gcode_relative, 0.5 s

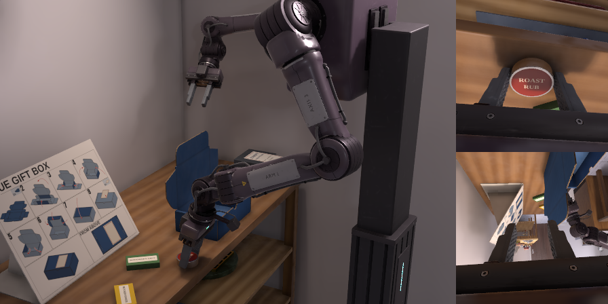R 574 -120 1100, -20 73 -65, -96 -27 -1, 40. L 300 282 819, 27 6 -96, -19 98 1, 56. Base. Camera -599 1415 1642, 53 -77 -35, -82 -57 0

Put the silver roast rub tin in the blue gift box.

T2 G91 G1 X-0.6 Y-0.1 Z52.9 A0.0 B0.0 C0.0 S54.3
